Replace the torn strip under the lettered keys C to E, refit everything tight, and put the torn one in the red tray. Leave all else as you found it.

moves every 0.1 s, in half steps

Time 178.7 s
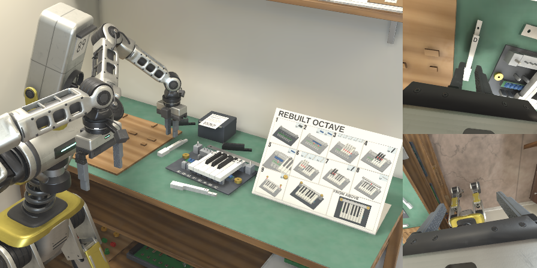C527 R445677533500600500449500414110e389635489 L475745720500600500581500441023e421644703

L500544498
L500554500
L500550500
L500538500
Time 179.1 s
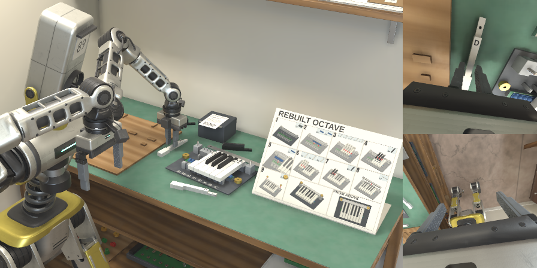C527 R445677533500600500450500414110e389635489 L475755720499600499581500441023e426649705

L500524500
L500512500
L500504500
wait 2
L500500500500502500477
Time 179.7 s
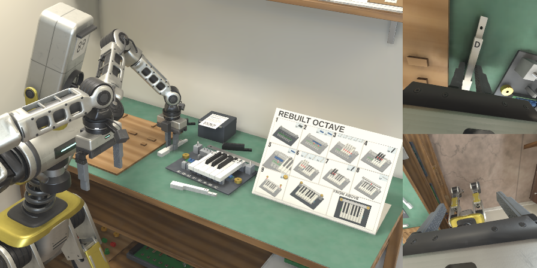C527 R445677533500600500449500414110e389635489 L475758720500600500581500441023e428650706

hold
hold
hold
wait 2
L500490500
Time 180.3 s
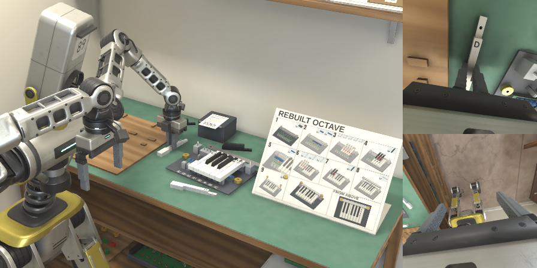C527 R445677533500600500449500414110e389635489 L475758720500600500580500440012e428650706

L500476500
L500458500
L502446498
L509444488
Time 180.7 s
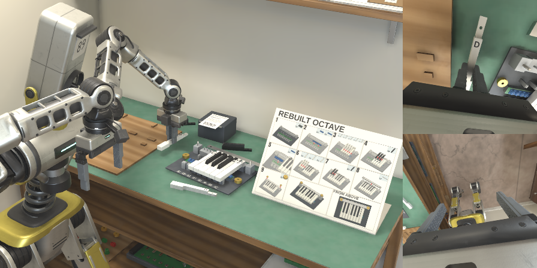C527 R445677533500600500449500414110e389635489 L475749720500600500580500440012e424646704

L521450473
L538468452
L555484431
L566494417
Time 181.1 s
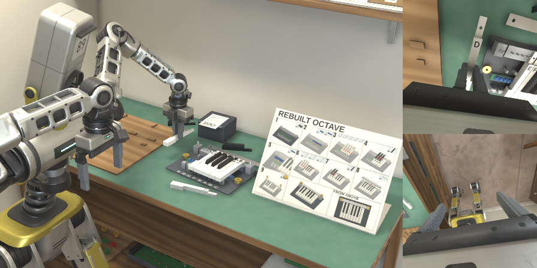C527 R445677533500600500449500414110e389635489 L483742710499600500580500440012e427642702

L570500413
L566502417
L558504427
L541506448500498498500
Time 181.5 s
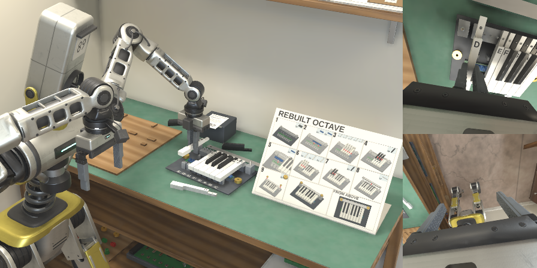C527 R445677533500600500449500414110e389635489 L496742694499600500580501440012e441644701

L525506469
L511502486
hold
L500500500
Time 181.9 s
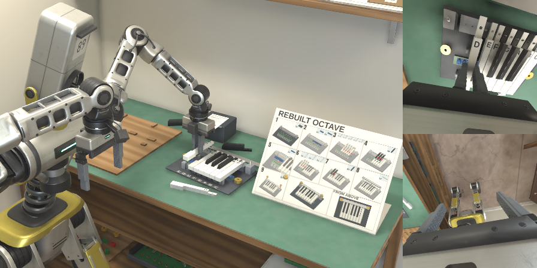C527 R445677533500600500450500414110e389635489 L501743688500600500581500441012e444645701

hold
hold
L500506500
L500512500500502500500
L500520500
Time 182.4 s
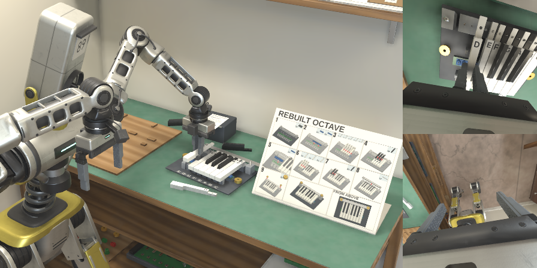C527 R445677533500600500449500414110e389635489 L501744688500600500580500440012e445645702

L500526500
L500526500
L500522498
L500514500
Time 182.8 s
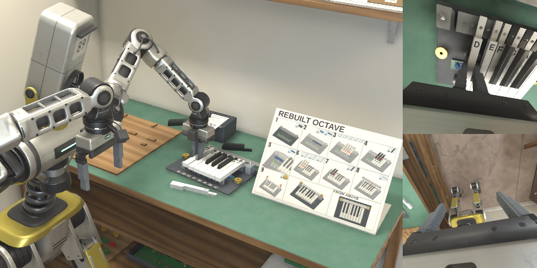C527 R445677533500600500449500414110e389635489 L501749687500600500580500440012e448648702

L500510500
L500506500
hold
hold
L500502500500500500510
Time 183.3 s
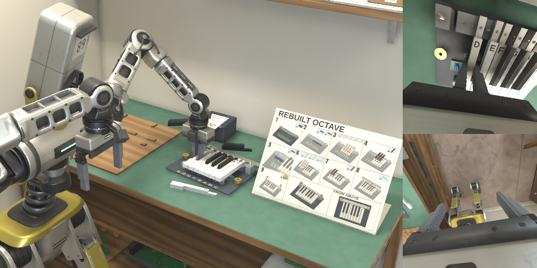C527 R445677533500600500449500414110e389635489 L501750688500600500580500440012e448648702

L500502500500500502505
hold
hold
L500494500
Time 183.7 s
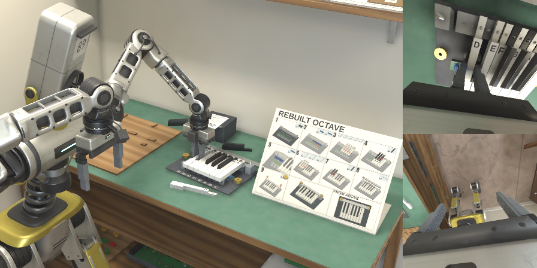C527 R445677533500600500449500414110e389635489 L501751688499600500580501440017e449649702

L500486500
L500474496500504498500
L499462488500510498500
L497462474500524500500
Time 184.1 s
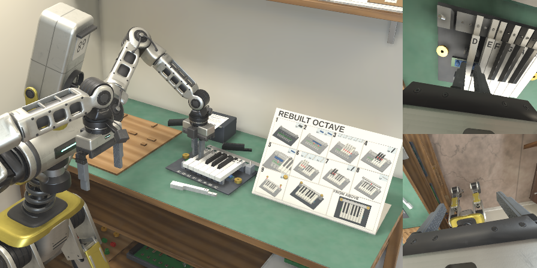C527 R445677533500600500449500414110e389635489 L501747687500600500579500438017e446646702

L494474454500544502500
L493488436500562502500
L490498421498576500500
L490502415498582500500
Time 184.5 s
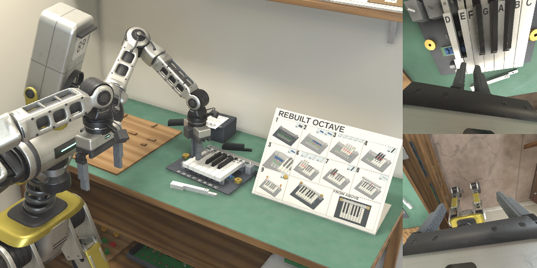C527 R445677533500600500449500414110e389635489 L499742673500600500543500410017e446647702

L490504413500582500500
L490506415500580500500
L490506421500574500500
L493504436500560500500
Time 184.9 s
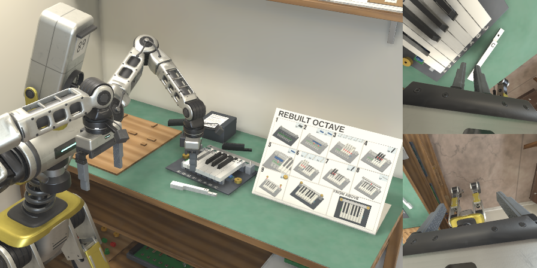C527 R445677533500600500449500414110e389635489 L497743657500600500490500400017e455655703

L494502456498542500500
L497502476498524500500
hold
L500500498
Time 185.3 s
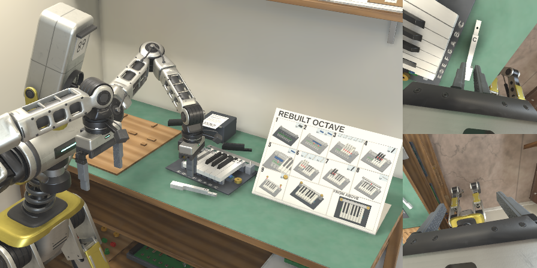C527 R445677533500600500450500414110e389635489 L496743648500600500463500407017e459659703

hold
L500500500500500500500
L500506500500500500505
L500518500
L500534500
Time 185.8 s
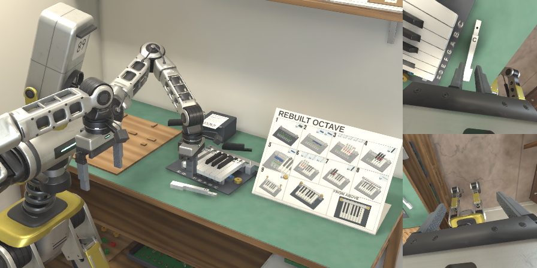C527 R445677533500600500449500414110e389635489 L496745648500600500463500407022e460660703

L500548500
L500552500
L500546500
L500532500
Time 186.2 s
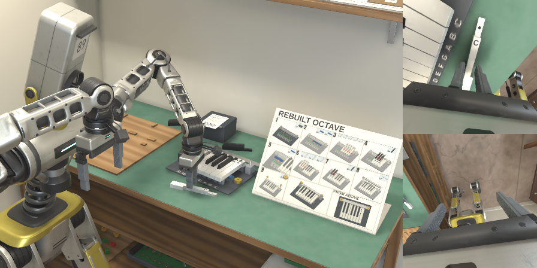C527 R445677533500600500449500414110e389635489 L496755648500600500463500407022e464666703

L500518500
L500508500
L500504500
hold
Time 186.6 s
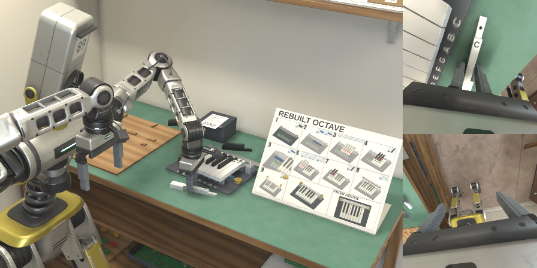C527 R445677533500600500449500414110e389635489 L496758648500600500463500407022e464668703

hold
hold
L500500500500500500477
hold
hold
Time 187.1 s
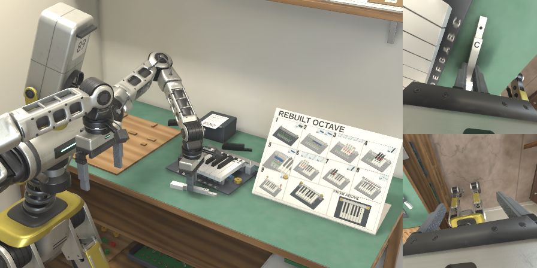C527 R445677533500600500449500414110e389635489 L496758648500600500463500407013e464668703

hold
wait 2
L500490500
L500478500
L500460500
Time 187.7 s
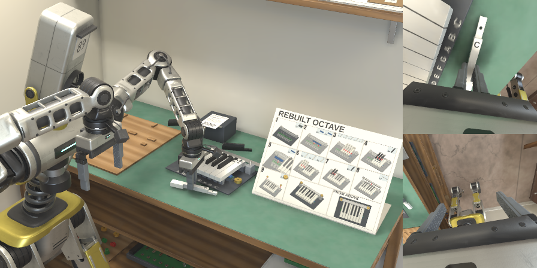C527 R445677533500600500449500414110e389635489 L496757648500600500463500407013e464666703

L500446502500498502500
L500444510500490502500
L499450524500480500500
L498466548500460500500
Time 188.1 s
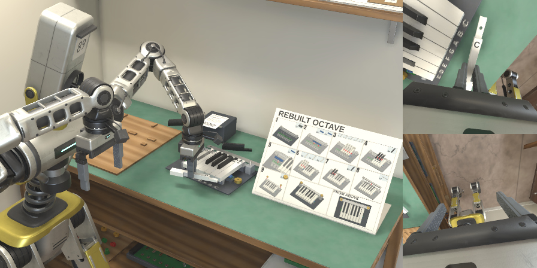C527 R445677533500600500449500414110e389635489 L496744651500600500471500404013e458657703

L499482568500440500500
L498492584500428500500
L498498594502420500500
L497500596502418500500
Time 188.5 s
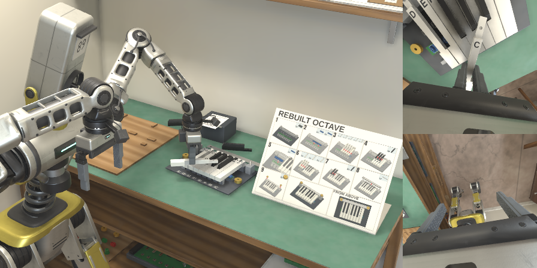C527 R445677533500600500450500414110e389635489 L496742666500600500515500401013e446646702

L498500594500420500500
L498502588500426500500
L498504578502434500500
L499504554502454500500
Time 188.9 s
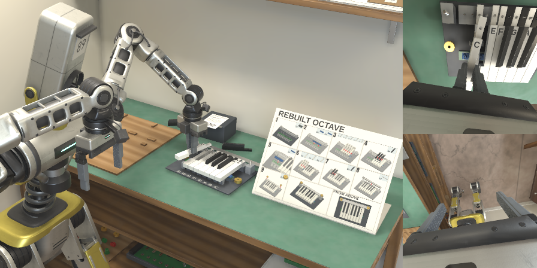C527 R445677533500600500449500414110e389635489 L495742686500600500568500427013e440643701

L501504530500474500500
L499502514500488500500
hold
hold
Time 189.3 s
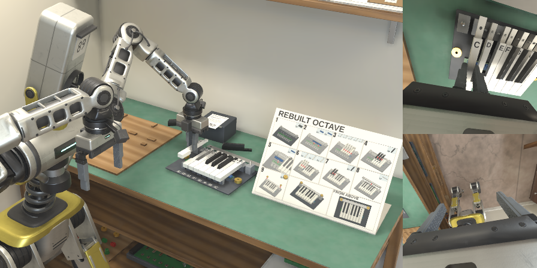C527 R445677533500600500449500414110e389635489 L495743692500600500580500440013e440642701

hold
L500506500
L500514500
L500522498
